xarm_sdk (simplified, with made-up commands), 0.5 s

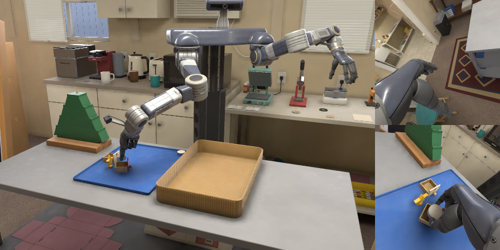R 343 -586 74, -4 -26 -97, -99 15 0, 20, tips 15 23 124, 15 71 125, 6 44 67, -10 41 60, -21 40 54. L 366 472 336, 0 0 -100, -100 0 0, 96, tips 15 12 123, 21 -106 124, 4 -106 125, -13 -107 122, -28 -104 102. Base. Camera 1631 -737 629, -90 31 -32, 32 95 0
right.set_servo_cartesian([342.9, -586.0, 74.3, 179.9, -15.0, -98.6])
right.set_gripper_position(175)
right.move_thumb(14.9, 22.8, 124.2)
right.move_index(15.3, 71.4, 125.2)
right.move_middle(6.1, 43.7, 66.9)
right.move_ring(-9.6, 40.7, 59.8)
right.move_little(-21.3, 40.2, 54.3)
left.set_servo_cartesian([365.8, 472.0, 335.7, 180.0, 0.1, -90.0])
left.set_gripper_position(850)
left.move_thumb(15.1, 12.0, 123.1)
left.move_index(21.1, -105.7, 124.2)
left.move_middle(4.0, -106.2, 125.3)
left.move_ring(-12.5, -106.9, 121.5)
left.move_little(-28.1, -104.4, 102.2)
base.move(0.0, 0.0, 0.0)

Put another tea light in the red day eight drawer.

right.set_servo_cartesian([338.2, -586.5, 68.7, 179.9, -14.7, -100.3])
right.set_gripper_position(44)
right.move_thumb(15.1, 28.2, 123.3)
right.move_index(15.2, 66.1, 124.3)
right.move_middle(6.1, 43.7, 67.0)
right.move_ring(-9.7, 40.9, 59.5)
right.move_little(-20.9, 40.2, 54.3)
left.set_servo_cartesian([365.8, 472.3, 335.6, 180.0, 0.1, -90.0])
